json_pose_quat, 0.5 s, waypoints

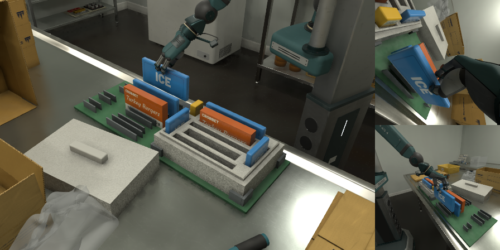R 204 613 170, 43 15 -89, -32 95 1, 13, tips 16 33 124, 22 60 125, 4 61 125. Base. Camera -760 1128 745, 67 -43 -60, -52 -85 2
{"arm": {"position": [0.204, 0.613, 0.170], "rotation": [0.228, -0.155, 0.960, 0.040], "gripper": 0.013, "thumb": [0.016, 0.033, 0.124], "index": [0.022, 0.060, 0.125], "middle": [0.004, 0.061, 0.125]}, "base": [0.000, 0.000, 0.000]}

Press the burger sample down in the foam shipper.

{"arm": {"position": [0.260, 0.599, 0.243], "rotation": [0.262, -0.100, 0.955, 0.096], "gripper": 0.000, "thumb": [0.017, 0.055, 0.116], "index": [0.021, 0.047, 0.120], "middle": [0.004, 0.053, 0.122]}}
